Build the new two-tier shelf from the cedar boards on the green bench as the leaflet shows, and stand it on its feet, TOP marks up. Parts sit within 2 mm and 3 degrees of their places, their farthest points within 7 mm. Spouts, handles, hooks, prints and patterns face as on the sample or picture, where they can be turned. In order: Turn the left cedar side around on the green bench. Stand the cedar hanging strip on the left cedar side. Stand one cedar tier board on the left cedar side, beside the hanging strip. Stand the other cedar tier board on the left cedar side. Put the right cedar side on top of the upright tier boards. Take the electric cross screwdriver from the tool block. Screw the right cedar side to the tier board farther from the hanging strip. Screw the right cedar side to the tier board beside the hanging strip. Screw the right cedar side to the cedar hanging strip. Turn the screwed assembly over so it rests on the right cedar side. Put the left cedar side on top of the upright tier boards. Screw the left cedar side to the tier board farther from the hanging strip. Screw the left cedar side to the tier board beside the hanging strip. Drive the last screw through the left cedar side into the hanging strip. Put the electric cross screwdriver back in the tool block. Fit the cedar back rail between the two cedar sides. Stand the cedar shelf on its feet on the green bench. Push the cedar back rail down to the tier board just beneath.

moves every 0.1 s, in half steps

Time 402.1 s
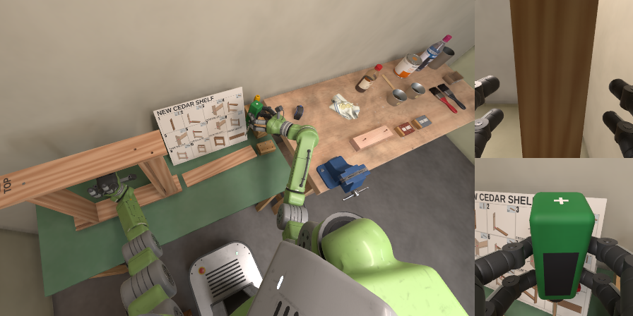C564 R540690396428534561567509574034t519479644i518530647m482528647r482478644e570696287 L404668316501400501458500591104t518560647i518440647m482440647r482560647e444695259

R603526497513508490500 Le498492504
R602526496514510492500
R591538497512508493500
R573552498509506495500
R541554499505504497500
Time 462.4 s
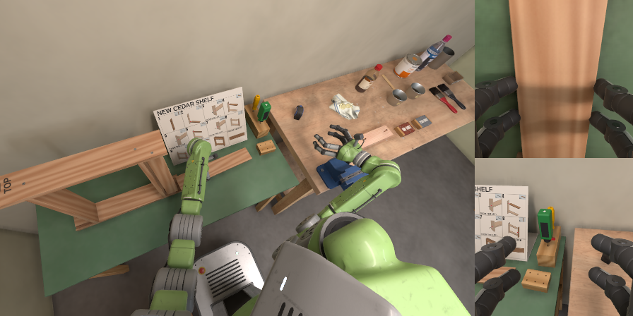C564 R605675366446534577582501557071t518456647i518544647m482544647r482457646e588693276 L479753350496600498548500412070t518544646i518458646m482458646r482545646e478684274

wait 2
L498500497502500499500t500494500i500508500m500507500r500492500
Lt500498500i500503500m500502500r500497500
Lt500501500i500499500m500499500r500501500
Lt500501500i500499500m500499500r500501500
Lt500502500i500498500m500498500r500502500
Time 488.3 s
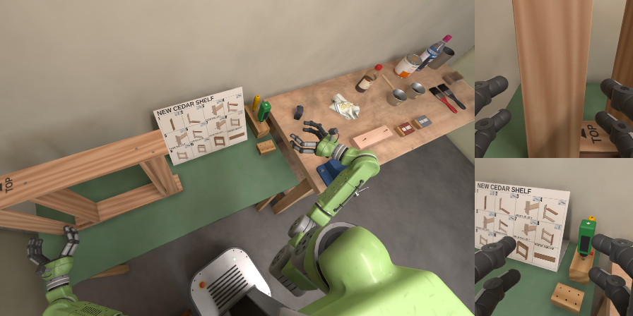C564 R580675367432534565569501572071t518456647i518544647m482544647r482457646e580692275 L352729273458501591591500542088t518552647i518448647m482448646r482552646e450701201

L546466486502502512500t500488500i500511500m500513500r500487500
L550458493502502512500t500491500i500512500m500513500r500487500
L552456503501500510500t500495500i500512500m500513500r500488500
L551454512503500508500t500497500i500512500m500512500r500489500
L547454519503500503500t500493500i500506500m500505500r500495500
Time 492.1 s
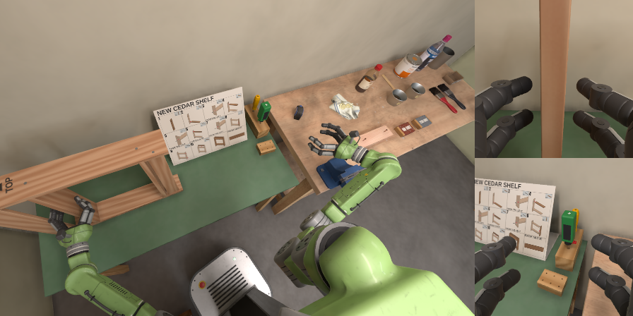C564 R598675366432534565569501572071t518456647i518544647m482544647r482457646e590688278 L372706298458501591591500542041t518529647i518471647m482471647r482528646e466700204

hold
hold
R499498496
hold
Lt500497500i500503500m500503500r500498500
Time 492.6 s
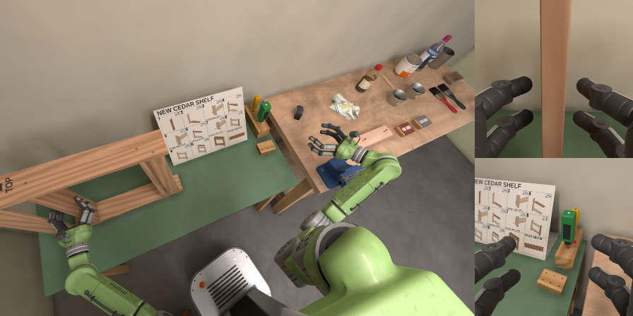C564 R598675366432534565569501572071t518456647i518544647m482544647r482457646e590688278 L372706298458501591591500542041t518529647i518471647m482471647r482528646e466700204

Lt500495500i500505500m500505500r500496500
Lt500495500i500505500r500496500
Lt500495500i500505500m500505500r500496500
Lt500495500i500505500m500505500r500496500
Lt500495500i500505500m500505500r500496500
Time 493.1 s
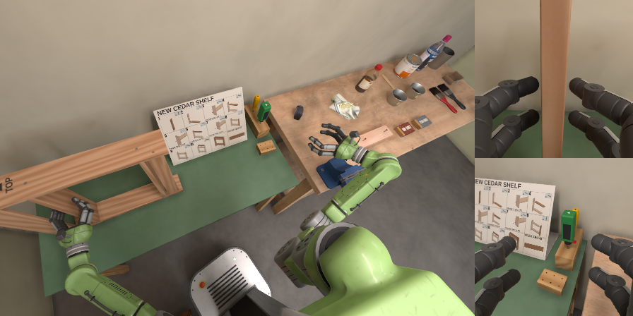C564 R598675366432534565569501572071t518456647i518544647m482544647r482457646e590688278 L372706298458501591591500542026t518521647i518478647m482478647r482523646e466700204

Lt500495500i500506500m500505500r500496500
Lt500495500i500505500m500505500r500496500
Lt500495500i500506500m500505500r500496500
Lt500495500i500506500m500505500r500496500
Lt500495500i500506500m500505500r500496500
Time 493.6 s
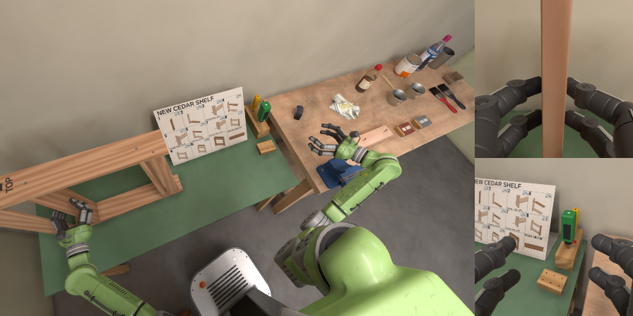C564 R598675366432534565569501572071t518456647i518544647m482544647r482457646e590688278 L372706297458501591591500542013t518514647i518485647m482484647r482517646e466700204

Lt500499500i500500499m500501500r500496500
Lt500500499r500496500
Lt500500499m500499499r500496500
Lt500497499i500503499m500503499r500499500
Lt500483493i500525489m500525489r500479490
Lt500469483i500543473m500543473r500460474
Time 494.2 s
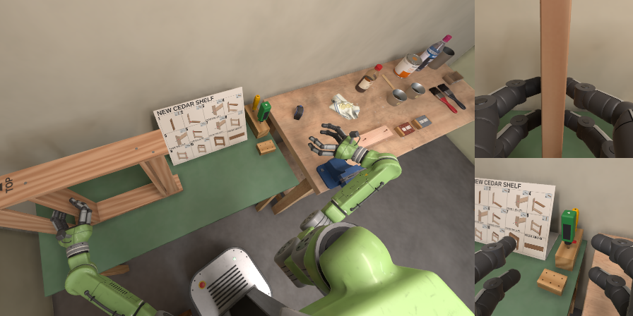C564 R598675366432534565569501572071t518456647i518544647m482544647r482457646e590688278 L372706298458501591591500542011t518513646i518485646m482485646r482513646e466700204

Lt500462472i500551457m500551457r500451458
Li500550459m500550459
Lt500463473r500452459
Lt500463474r500453460
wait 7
L502496499
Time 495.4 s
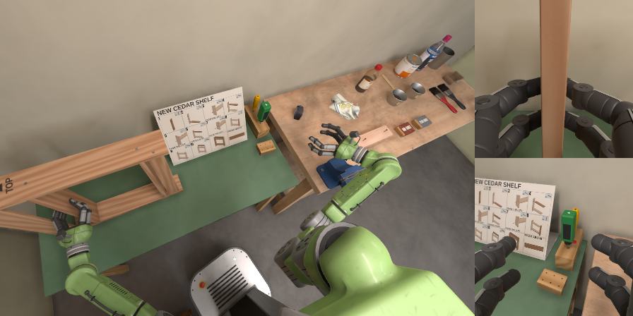C564 R598675366432534565569501572071t518456647i518544647m482544647r482457646e590688278 L372706298458501591591500542008t519511646i518487646m482487646r482512645e466700204

L506482506499502504500
L514464514497504510500
Re500502500 L521444522496506514500e501480504
L526434525495506517500
L530432525493506517500
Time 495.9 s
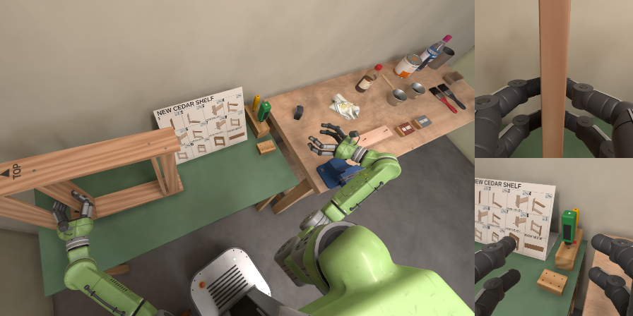C564 R598675366432534565569501572071t518456647i518544647m482544647r482457646e590688278 L377697303461501592592511539008t518511646i518487646m482487646r482512645e467697204

L532436525493504517500
L532440525495506517500
L532444525495506515500
L535446526495506515500
L538448525495506517500
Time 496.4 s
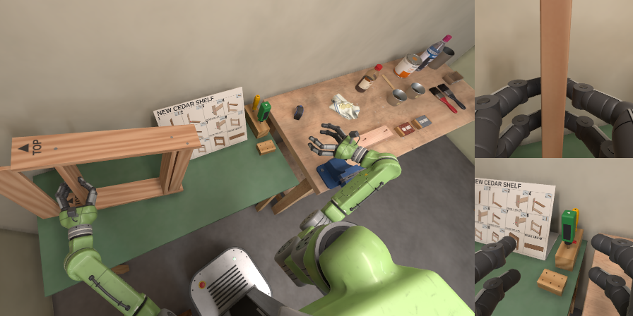C564 R598675366432534565569501572071t518456647i518544647m482544647r482457646e590688278 L385684310465501594591526534008t518511646i518487646m482487646r482512645e468693205

L535454522496506514500
L529464515498504511500
L517478507
Lr500453462
L499496496
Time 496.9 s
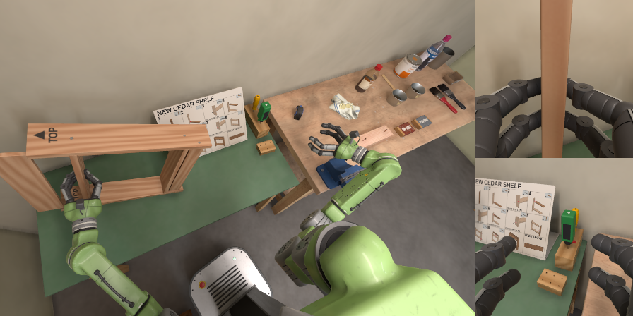C564 R598675366432534565569501572071t518456647i518544647m482544647r482457646e590688278 L391677314467500594589534531008t518512646i518487646m482487646r482512645e469692206

hold
hold
hold
hold
L517480507498502505500
L536466517496504512500
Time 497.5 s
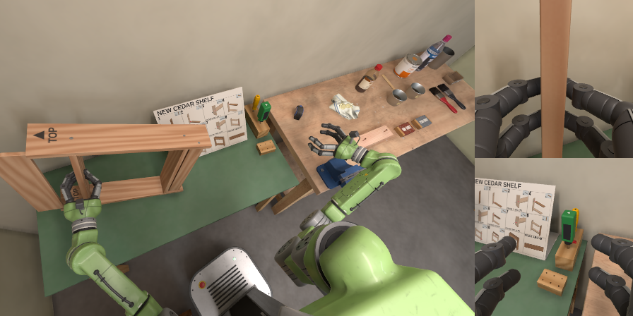C564 R598675366432534565569501572071t518456647i518544647m482544647r482457646e590688278 L391677314467500594589535531008t518511646i518487646m482487646r482512645e469692206

L551454524495506517500
L559452528494506519500
L564452531494508519500
L566456530494508519500
L568460529495508521500
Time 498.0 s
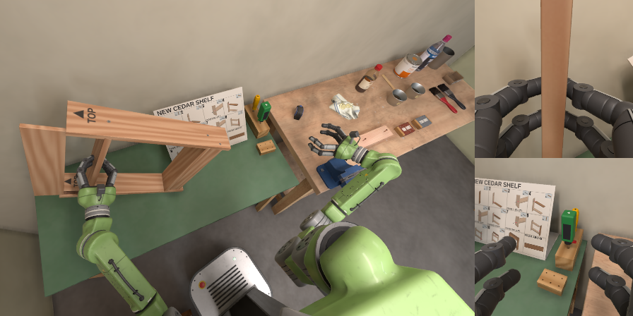C564 R598675366432534565569501572071t518456647i518544647m482544647r482457646e590688278 L405666322472500596583551524008t518511646i518487646m482487646r482512645e471688207

L569462527495506521500
L573466525495506521500
L574470523495508521500
L576474522494506519500
L577476520494504519500
